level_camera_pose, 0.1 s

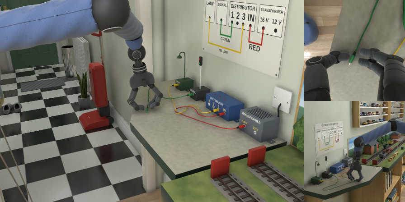R -36 565 1275, 13 99 3, 95 -14 29, 22, tips 0 -23 159, 15 22 160, -15 22 160. Base. Camera 577, -1 38 92, 100 2 0
R491641569513599503595486529022t500500500i500500500m500500500 B500500500

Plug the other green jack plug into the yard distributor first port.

R491643569514599504595486529022i500501500m500501501
